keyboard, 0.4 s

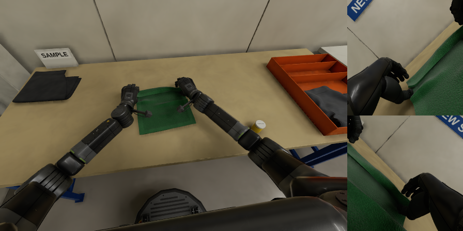R 35 554 587, -22 76 61, -41 -63 65, 27, tips 15 25 124, 21 67 125, 4 67 126, -13 68 122, -27 70 109. L -199 555 539, -9 76 64, -8 64 -77, 27, tips 15 -25 125, 21 -67 125, 4 -68 125, -13 -67 121, -28 -70 109. Base. Head -8 52. Camera 586, 0 81 59, 100 0 0

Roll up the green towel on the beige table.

R> a3 r13 s2 k5 e1 x1 thumb 0 3 0 L> d4 r13 k4 q1 l3 x1 thumb 0 -3 -1
